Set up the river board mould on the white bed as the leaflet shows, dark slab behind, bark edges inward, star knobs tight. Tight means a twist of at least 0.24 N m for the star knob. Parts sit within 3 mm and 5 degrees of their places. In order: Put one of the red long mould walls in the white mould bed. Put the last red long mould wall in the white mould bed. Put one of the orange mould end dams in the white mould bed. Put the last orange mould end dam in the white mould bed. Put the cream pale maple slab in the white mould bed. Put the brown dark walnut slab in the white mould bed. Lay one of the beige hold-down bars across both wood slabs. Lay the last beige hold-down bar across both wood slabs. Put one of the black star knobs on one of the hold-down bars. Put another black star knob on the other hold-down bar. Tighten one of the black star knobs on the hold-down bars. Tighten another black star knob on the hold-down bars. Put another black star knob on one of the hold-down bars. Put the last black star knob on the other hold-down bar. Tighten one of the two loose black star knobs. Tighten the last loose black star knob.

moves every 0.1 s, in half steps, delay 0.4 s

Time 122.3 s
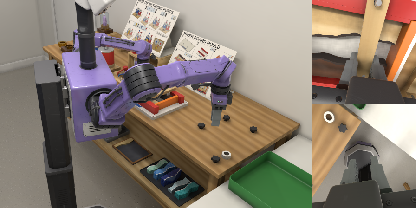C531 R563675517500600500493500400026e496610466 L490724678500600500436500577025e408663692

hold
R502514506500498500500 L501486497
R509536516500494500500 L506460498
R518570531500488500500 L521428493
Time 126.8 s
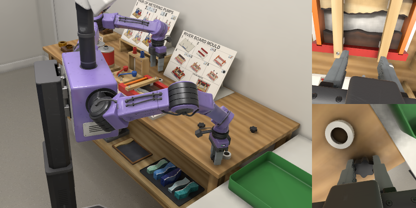C531 R573736535500600500522500402034e528632486 L509695672500600500441500581056e427638690

R462360438e417460418 L605548359499496498500
R462362438499498503500 L606550356499496498500
R465376445 L608550356498494496500e641504413
R469398454 L608550356e635518405
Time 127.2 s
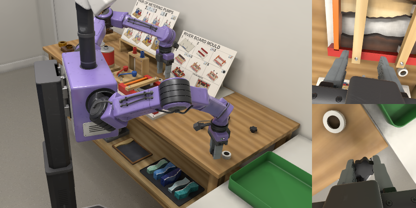C531 R570722529501600500523500403034e521625478 L520699658499600500440499580056e439632686

R479428467 L608550356498494496500e627528395
R488458481 L608550356e620538385
L608550356499494498500e612548376
L605548359
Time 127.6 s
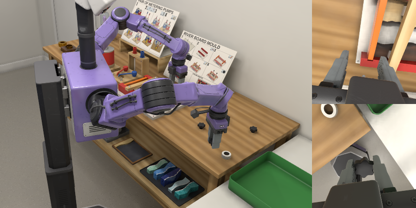C531 R565701520501600501523501403034e508620465 L536706637499600500438499578056e461629674

L595544372
L577536391
L555526422
R498498501 L532514453
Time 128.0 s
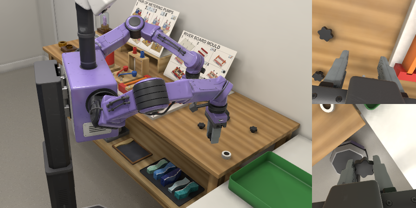C531 R563694517500600500523500403034e503618462 L552714616499600500436499577056e481634657

hold
L506502493
hold
hold
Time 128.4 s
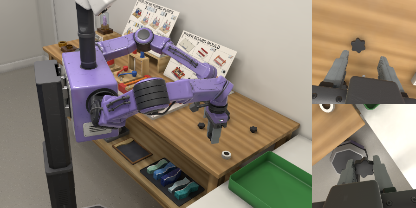C531 R563694517500600500523500403034e503618462 L564719600499600500435499576056e492642639

hold
hold
L500524500
L500550500
L500574500
